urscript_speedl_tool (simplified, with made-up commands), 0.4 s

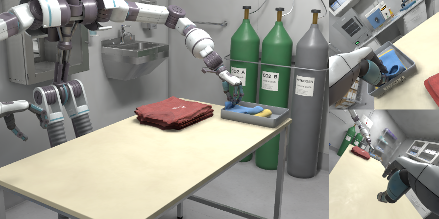R -488 580 1642, 44 87 23, 77 -50 41, 60, tips 21 18 153, 30 98 155, 6 98 155. L 372 693 2422, 14 99 -10, -77 17 61, 0, tips 21 -45 154, 31 -65 156, 6 -64 154. Base. Camera 764, 0 29 96, 100 0 0

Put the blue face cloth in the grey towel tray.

right: speedl(in_tool([0.000, 0.000, 0.000, 0.00, 0.00, 0.00]), a=5)
right: rq_move(126)
right: set_thumb([0.000, 0.000, 0.000])
right: set_index([0.000, 0.000, 0.000])
right: set_middle([0.000, 0.000, 0.000])
left: speedl(in_tool([-0.001, -0.012, -0.033, 0.01, 0.01, -0.01]), a=5)
left: rq_move(255)
left: set_thumb([0.000, 0.000, 0.000])
left: set_index([0.000, 0.000, 0.000])
left: set_middle([0.000, 0.000, 0.000])
set_base([0.000, 0.000, 0.000])
